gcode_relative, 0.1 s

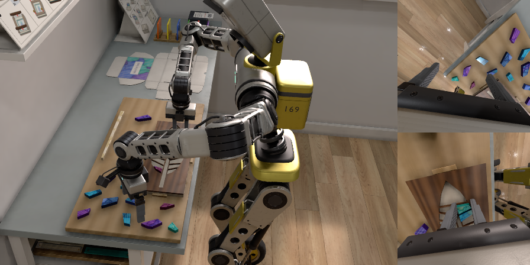R 298 -136 51, 0 0 -100, -100 2 0, 31. L 386 379 172, 0 1 -100, 50 -87 -1, 110. Base. Camera 180 1257 1097, 3 -80 -60, -100 -6 3

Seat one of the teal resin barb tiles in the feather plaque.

T1 G91 G1 X0.0 Y0.0 Z0.0 A0.0 B0.0 C0.0 S34.9
